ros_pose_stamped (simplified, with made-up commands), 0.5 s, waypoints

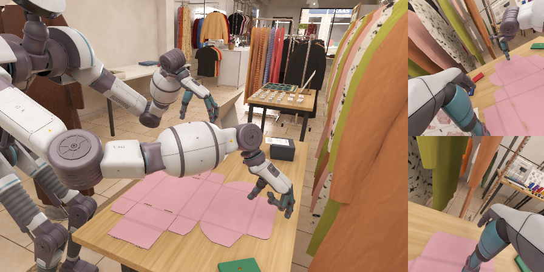R 986 -68 67, -5 15 -99, 93 -35 -10, 76, tips 22 -10 153, 21 118 155, 8 55 93. L 662 215 240, 0 0 -100, -100 0 0, 113, tips 22 9 153, 30 -124 155, 6 -125 154. Base. Camera 918 -781 581, -20 90 -38, 97 23 4
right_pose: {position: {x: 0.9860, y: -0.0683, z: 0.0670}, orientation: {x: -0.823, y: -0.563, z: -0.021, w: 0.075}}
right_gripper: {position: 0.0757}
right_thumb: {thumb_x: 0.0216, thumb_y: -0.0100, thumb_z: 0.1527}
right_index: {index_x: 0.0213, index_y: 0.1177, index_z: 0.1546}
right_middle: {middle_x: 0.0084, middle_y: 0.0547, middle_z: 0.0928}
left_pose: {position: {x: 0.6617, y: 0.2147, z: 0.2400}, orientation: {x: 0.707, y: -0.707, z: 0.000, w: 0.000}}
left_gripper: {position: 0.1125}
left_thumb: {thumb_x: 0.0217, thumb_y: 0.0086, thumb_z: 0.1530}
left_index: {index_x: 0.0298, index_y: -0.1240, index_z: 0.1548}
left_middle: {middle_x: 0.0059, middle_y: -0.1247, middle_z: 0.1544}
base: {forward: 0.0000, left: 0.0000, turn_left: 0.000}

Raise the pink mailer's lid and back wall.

right_pose: {position: {x: 0.9963, y: -0.0572, z: 0.0384}, orientation: {x: -0.822, y: -0.564, z: -0.027, w: 0.073}}
right_gripper: {position: 0.0530}
right_thumb: {thumb_x: 0.0217, thumb_y: 0.0033, thumb_z: 0.1531}
right_index: {index_x: 0.0233, index_y: 0.0958, index_z: 0.1412}
right_middle: {middle_x: 0.0087, middle_y: 0.0539, middle_z: 0.0932}
left_pose: {position: {x: 0.6623, y: 0.2145, z: 0.2401}, orientation: {x: 0.707, y: -0.707, z: 0.000, w: 0.001}}
left_gripper: {position: 0.0736}
left_thumb: {thumb_x: 0.0217, thumb_y: -0.0129, thumb_z: 0.1533}
left_index: {index_x: 0.0298, index_y: -0.1033, index_z: 0.1548}
left_middle: {middle_x: 0.0059, middle_y: -0.1036, middle_z: 0.1544}
base: {forward: 0.0001, left: 0.0001, turn_left: -0.001}
